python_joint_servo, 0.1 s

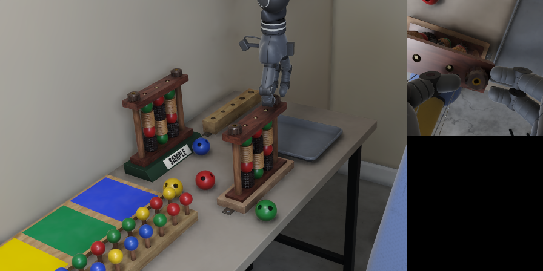R joints 142 32 -130 126 -59 28 -116, 609 -162 210, 1 0 -100, 38 -92 1, 37, tips 0 -30 158, 15 29 160, -15 29 160. Torso joints 519. Base. Camera -247 945 840, 63 -62 -46, -73 -68 -7
arm.servo_j([2.474, 0.559, -2.275, 2.199, -1.021, 0.496, -2.021])
arm.gripper.move(0.037)
arm.move_thumb(0.000, -0.030, 0.158)
arm.move_index(0.015, 0.029, 0.160)
arm.move_middle(-0.015, 0.029, 0.160)
torso.move(0.519)
base.move(0.000, 0.000, 0.000)

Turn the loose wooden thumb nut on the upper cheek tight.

arm.servo_j([2.492, 0.551, -2.304, 2.201, -0.989, 0.501, -2.428])
arm.move_thumb(0.000, -0.031, 0.159)
